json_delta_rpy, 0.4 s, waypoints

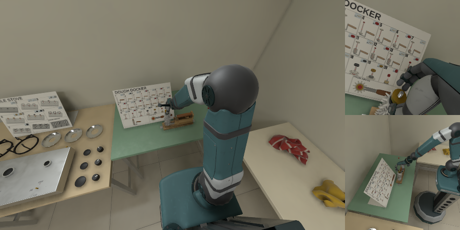R 552 105 185, 7 29 -95, 98 -22 0, 38, tips 15 20 124, 24 73 125, 6 73 125. Base. Head -10 50. Camera 16 160 778, 63 -11 -77, -17 -98 0

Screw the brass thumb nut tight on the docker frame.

{"arm": {"position": {"x": 0.5, "y": 3.2, "z": 0.5}, "rotation": {"roll": -15.5, "pitch": 3.1, "yaw": 20.7}, "thumb": {"thumb_x": 0.2, "thumb_y": 0.1, "thumb_z": 0.0}, "index": {"index_x": 0.0, "index_y": -0.1, "index_z": 0.0}, "middle": {"middle_x": -0.1, "middle_y": -0.6, "middle_z": -0.1}}}
